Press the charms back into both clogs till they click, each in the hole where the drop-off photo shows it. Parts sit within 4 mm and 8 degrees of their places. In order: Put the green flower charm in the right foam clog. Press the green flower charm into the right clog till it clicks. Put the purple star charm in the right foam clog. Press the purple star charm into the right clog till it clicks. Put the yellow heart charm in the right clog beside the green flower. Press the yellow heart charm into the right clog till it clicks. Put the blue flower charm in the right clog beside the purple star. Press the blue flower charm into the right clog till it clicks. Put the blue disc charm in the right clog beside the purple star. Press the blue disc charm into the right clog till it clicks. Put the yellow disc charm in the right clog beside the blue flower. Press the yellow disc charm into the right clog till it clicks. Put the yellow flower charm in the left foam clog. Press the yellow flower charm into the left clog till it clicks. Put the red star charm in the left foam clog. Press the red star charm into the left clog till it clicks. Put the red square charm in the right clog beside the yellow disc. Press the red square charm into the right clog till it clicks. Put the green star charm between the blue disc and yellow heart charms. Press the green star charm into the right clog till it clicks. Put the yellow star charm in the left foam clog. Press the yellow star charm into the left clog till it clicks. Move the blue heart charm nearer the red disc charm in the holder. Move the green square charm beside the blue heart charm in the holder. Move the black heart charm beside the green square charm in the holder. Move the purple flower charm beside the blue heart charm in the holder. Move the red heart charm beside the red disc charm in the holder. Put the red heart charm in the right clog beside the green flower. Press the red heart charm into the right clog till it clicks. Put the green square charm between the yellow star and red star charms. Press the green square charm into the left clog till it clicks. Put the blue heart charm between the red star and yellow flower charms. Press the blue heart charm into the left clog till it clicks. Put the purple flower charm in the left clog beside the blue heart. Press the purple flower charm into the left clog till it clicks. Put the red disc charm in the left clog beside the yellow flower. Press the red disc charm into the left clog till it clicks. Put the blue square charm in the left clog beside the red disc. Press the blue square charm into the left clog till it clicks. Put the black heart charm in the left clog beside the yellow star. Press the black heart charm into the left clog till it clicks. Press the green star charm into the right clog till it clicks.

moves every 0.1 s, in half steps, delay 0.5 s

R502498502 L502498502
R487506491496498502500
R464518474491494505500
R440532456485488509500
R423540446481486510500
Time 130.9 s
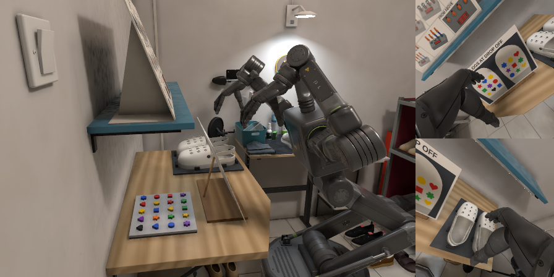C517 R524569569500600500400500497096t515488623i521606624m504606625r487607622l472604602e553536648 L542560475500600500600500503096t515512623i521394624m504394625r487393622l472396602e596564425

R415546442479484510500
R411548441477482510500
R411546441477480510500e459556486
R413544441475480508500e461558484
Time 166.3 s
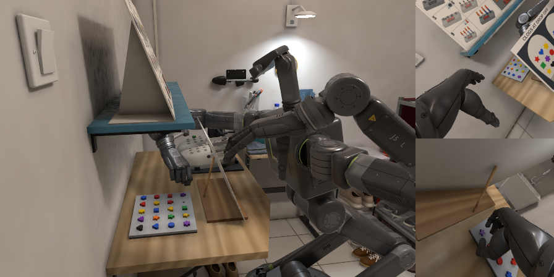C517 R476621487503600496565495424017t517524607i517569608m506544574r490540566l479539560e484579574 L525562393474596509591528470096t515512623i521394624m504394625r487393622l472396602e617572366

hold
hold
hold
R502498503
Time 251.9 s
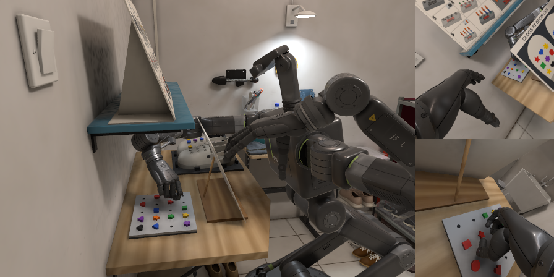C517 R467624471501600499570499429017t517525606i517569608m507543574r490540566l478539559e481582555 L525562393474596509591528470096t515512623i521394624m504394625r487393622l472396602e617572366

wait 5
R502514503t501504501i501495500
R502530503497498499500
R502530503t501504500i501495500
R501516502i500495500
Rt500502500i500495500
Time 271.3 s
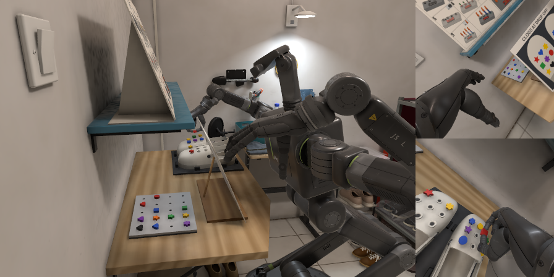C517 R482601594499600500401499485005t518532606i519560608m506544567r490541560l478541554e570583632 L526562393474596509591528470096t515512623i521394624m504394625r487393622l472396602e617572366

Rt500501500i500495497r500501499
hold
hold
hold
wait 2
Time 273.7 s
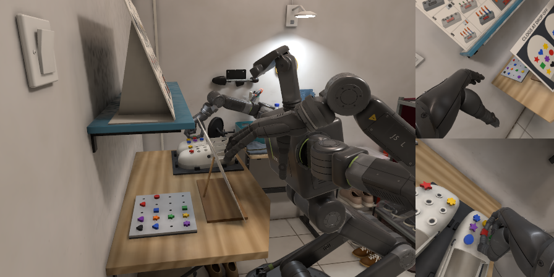C517 R482609593497600500401497488005t518532606i518560608m506544567r490542559l478541554e574583632 L526562393473596509591528470096t515512623i521394624m504394625r487393622l472396602e617572366

R465484487500500507500t499497499i499505499m500500505r500498503l500500503
R471498488m500500506r500498504
R487504494r500498503
R498506501m500500503r500500502l500500502
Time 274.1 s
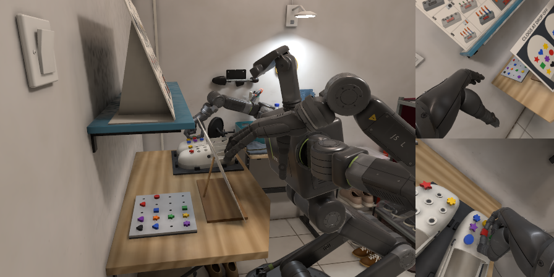C517 R482608593496600499401496488008t518529607i518562608m506544567r490542559l478541554e574584632 L525562393474596509591528470096t515512623i521394624m504394625r487393622l472396602e617572366

R501508502r500500502
R500510500
R500516500r500500502l501499501
R500528500
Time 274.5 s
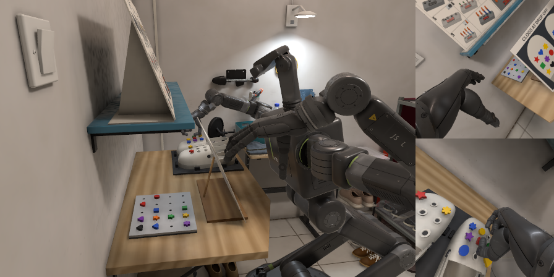C517 R477605591493600499401493488015t517526606i517567608m506543572r490540562l478540557e569582632 L525562393474596509591528470096t515512623i521394624m504394625r487393622l472396602e617572366

R498544501e508508497
R497542499t501500502l500499501e509508499
R494540502t501498505
hold
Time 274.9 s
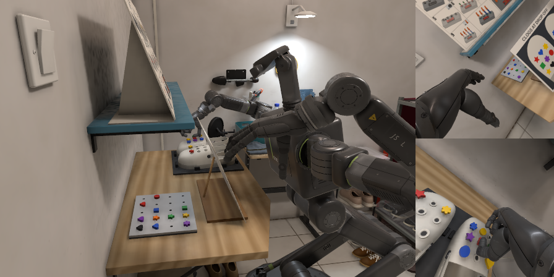C517 R477607592492600499401492488015t517526606i517568608m506543574r490540565l478540558e570582632 L526562393473596509591528470096t515512623i521394624m504394625r487393622l472396602e617572366

Rt502496507
Rt503495508
R493524504t503492510i500502500
R494502502t503491511
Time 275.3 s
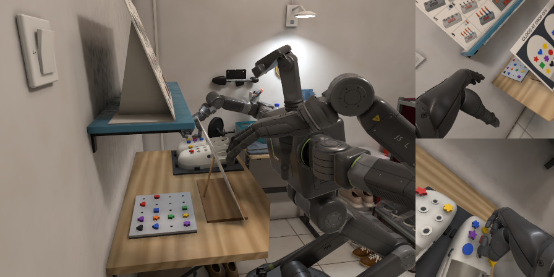C517 R478608591492600500401492488011t515529601i517568608m506543574r490540566l479539559e570583632 L527562393473596509591528470096t515512623i521394624m504394625r487393622l472396602e617572366

R489484495501498502500t503490510
R483472482505494504500t503490508
R472468461512488507500
R454468437520482508500t500500499
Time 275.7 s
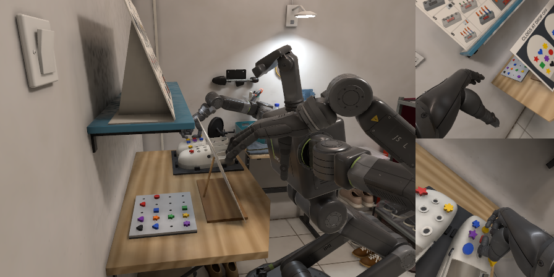C517 R478608591493600500401493488011t516529601i517568608m506543574r490540566l478539560e570583632 L526562393473596509591528470096t515512623i521394624m504394625r487393622l472396602e616572366

R437478419525476510500t498505495
R430492412525472512500t498506495
R430508412520470516500
R432520411517468518500
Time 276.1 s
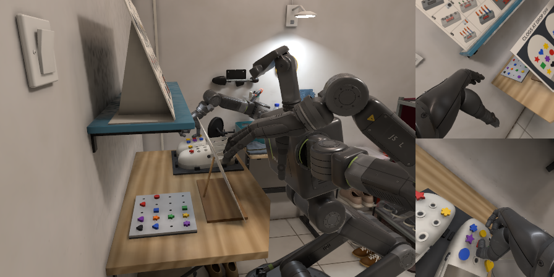C517 R474605589493600502401493485022t519519612i517569608m506543574r490540566l478539560e563581632 L525562393474596508591528470096t515512623i521394624m504394625r487393622l472396602e617572366

R436530410512466518500
R440538408506466513500e426492472
R444544408502468506500e424494464
R448546403502468499500e415496455
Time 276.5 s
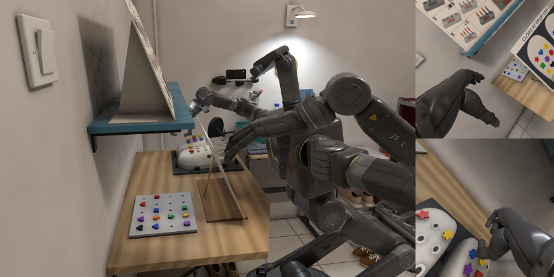C517 R464601576486598515405491470019t517522608i517569608m506543574r490540566l478539560e547577631 L526562393473596509591528470096t515512623i521394624m504394625r487393622l472396602e617572366

R459546398500470493500e413504447
R470538393498474487500e416500441
R484530388499476484500e418498434
R496522385499478484500e421496427
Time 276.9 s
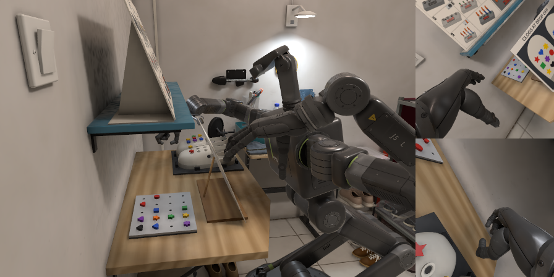C517 R450606559472594518415485449017t517524607i517569608m506543574r490540566l478539560e530576626 L525562393474596509591528470096t515512623i521394624m504394625r487393622l472396602e617572366

R504518385499480484500e427498426
R508512385497478485500e435500423
R512510384495474484500e442502423
R518508385492472484500e450506423
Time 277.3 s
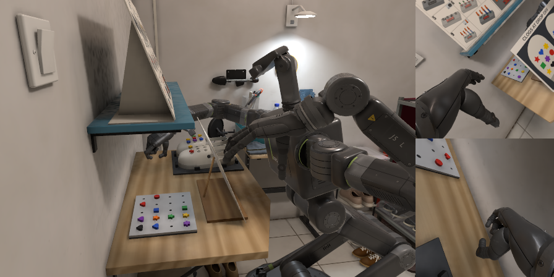C517 R441615538473595513427489433017t517524607i517569608m506543574r490540566l478539560e513576615 L525562393474596509591528470096t515512623i521394624m504394625r487393622l472396602e617572366

R524508391492470484500e456510426
R526504394488466486500e463514429
R528508405490464488500e471520433
R530506411489462490500e475522437
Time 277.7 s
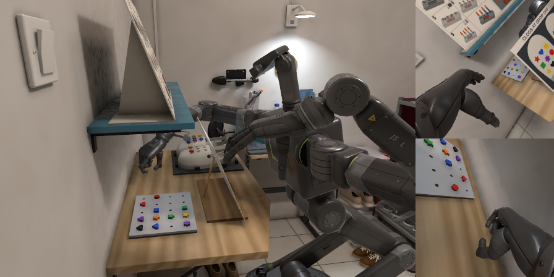C517 R442620511484598509439497421017t517524607i517569608m506543574r490540566l478539560e495575596 L525562393474596509591528470096t515512623i521394624m504394625r487393622l472396602e617572366

R535504415490462492500e478522438
R541504413493462493500e478520431
R548498409497460495500e481514419
R553494406502460499500e484506410
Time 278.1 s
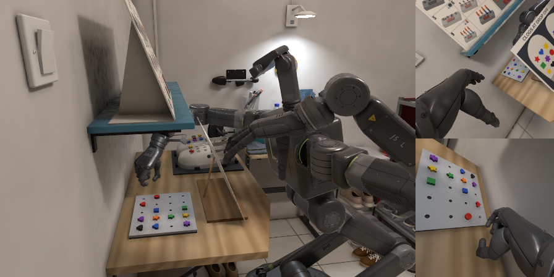C517 R447622488494600500458498409017t517524607i517569608m506543574r490540566l478539560e487578582 L525562393474596509591528470096t515512623i521394624m504394625r487393622l472396602e617572366

R556492411503464501500e488500409
R554496419504468502500e493500416
R543502438502476503500e498500435
R531510456502482503500
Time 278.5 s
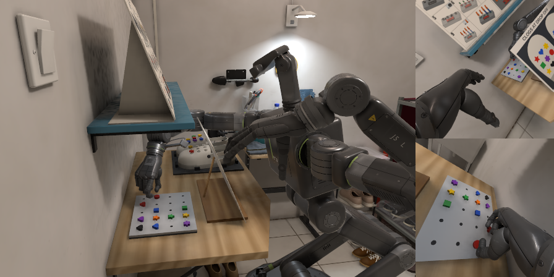C517 R453623472500600495480495402017t517524607i517569608m506543574r490540566l478539560e483581571 L525562393474596509591528470096t515512623i521394624m504394625r487393622l472396602e617572366

R518510476501490502500
hold
R503500501
hold
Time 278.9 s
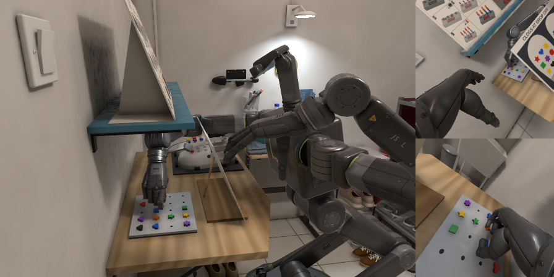C517 R465623452501600497508497400017t517524607i517569608m506543574r490540566l478539560e481581551 L525562393474596509591528470096t515512623i521394624m504394625r487393622l472396602e617572366

hold
hold
hold
R503498505
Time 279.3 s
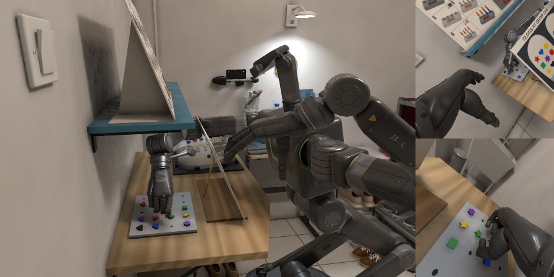C517 R468624447500600498514498401017t517524607i517569608m506543574r490540566l478539560e481582547 L525562393474596509591528470096t515512623i521394624m504394625r487393622l472396602e617571366

hold
hold
hold
hold
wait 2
